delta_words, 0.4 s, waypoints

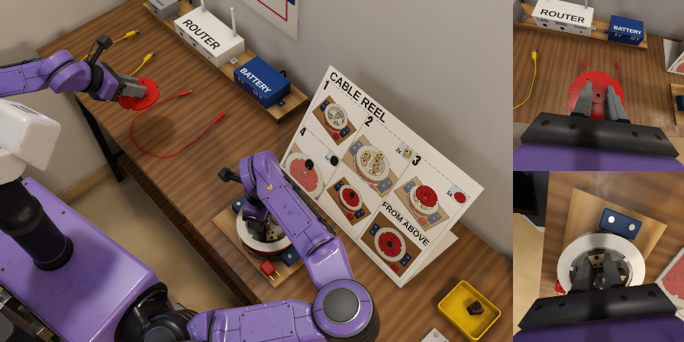R -38 1046 556, -5 100 2, 34 0 94, 23. L -333 911 858, 54 72 44, 63 0 -78, 25. Camera 1089, -4 83 55, 100 4 0

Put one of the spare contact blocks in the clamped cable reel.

R left 1 down 4 away 1 tipnear 1 tipright 3 close 23 L right 1 tipaway 0 close 24
